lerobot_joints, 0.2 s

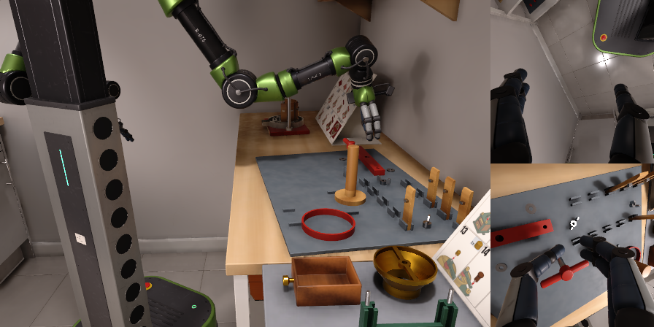R joints 66 25 86 20 -101 91, 307 -747 1022, -24 -32 -92, -86 -37 35, 22, tips 0 -20 146, 12 19 147, -12 19 146. L joints 0 -43 129 0 -108 0, 191 220 885, 30 0 -95, -95 0 -30, 126, tips 0 75 145, 12 -74 147, -12 -74 147. Torso joints 741. Base. Camera -754 -962 1339, 80 49 -36, 51 -86 -4
{"right_j1.pos": 65.6, "right_j2.pos": 25.4, "right_j3.pos": 86.3, "right_j4.pos": 20.0, "right_j5.pos": -101.4, "right_j6.pos": 90.9, "right_grip.pos": 18, "right_thumb_x.pos": 0.0, "right_thumb_y.pos": -20.1, "right_thumb_z.pos": 145.6, "right_index_x.pos": 11.5, "right_index_y.pos": 19.4, "right_index_z.pos": 146.6, "right_middle_x.pos": -11.5, "right_middle_y.pos": 19.1, "right_middle_z.pos": 146.4, "left_j1.pos": -0.2, "left_j2.pos": -42.9, "left_j3.pos": 128.6, "left_j4.pos": -0.1, "left_j5.pos": -108.4, "left_j6.pos": 0.1, "left_grip.pos": 100, "left_thumb_x.pos": 0.0, "left_thumb_y.pos": 75.1, "left_thumb_z.pos": 145.4, "left_index_x.pos": 11.5, "left_index_y.pos": -74.0, "left_index_z.pos": 146.6, "left_middle_x.pos": -11.5, "left_middle_y.pos": -74.0, "left_middle_z.pos": 146.6, "t1.pos": 741.1, "forward.pos": 0.0, "left.pos": 0.0, "turn_left.pos": 0.0}

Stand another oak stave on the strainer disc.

{"right_j1.pos": 75.3, "right_j2.pos": 28.9, "right_j3.pos": 81.1, "right_j4.pos": 23.4, "right_j5.pos": -95.9, "right_j6.pos": 104.8, "right_grip.pos": 17, "right_thumb_x.pos": 0.0, "right_thumb_y.pos": -19.5, "right_thumb_z.pos": 145.1, "right_index_x.pos": 11.5, "right_index_y.pos": 19.8, "right_index_z.pos": 146.4, "right_middle_x.pos": -11.5, "right_middle_y.pos": 19.7, "right_middle_z.pos": 146.4, "left_j1.pos": -0.1, "left_j2.pos": -42.9, "left_j3.pos": 128.6, "left_j4.pos": -0.1, "left_j5.pos": -108.3, "left_j6.pos": 0.0, "left_grip.pos": 100, "left_thumb_x.pos": 0.0, "left_thumb_y.pos": 75.2, "left_thumb_z.pos": 145.4, "left_index_x.pos": 11.5, "left_index_y.pos": -74.1, "left_index_z.pos": 146.5, "left_middle_x.pos": -11.5, "left_middle_y.pos": -74.1, "left_middle_z.pos": 146.5, "t1.pos": 741.1, "forward.pos": 0.1, "left.pos": 0.1, "turn_left.pos": 0.0}
